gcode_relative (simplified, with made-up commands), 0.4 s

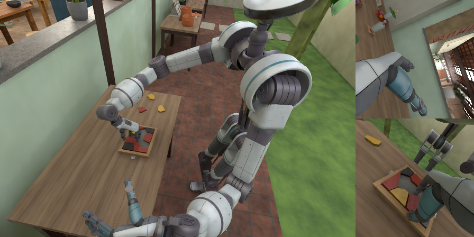R 599 -32 48, 7 -1 -100, -100 0 -7, 38, tips 21 17 153, 21 97 155, 9 55 79. L 607 476 347, 59 -80 13, -80 -54 26, 119, tips 21 13 152, 30 -130 154, 6 -130 154. Base. Camera 474 748 949, -14 -72 -68, -99 11 9

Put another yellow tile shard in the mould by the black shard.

T1 G91 G1 X0.1 Y0.3 Z22.4 A0.0 B0.0 C0.0 S43.1
T1 M100 (thumb) 0.0 -4.2 0.1
T1 M100 (index) 0.0 3.6 0.0
T1 M100 (middle) 0.0 -2.0 9.1
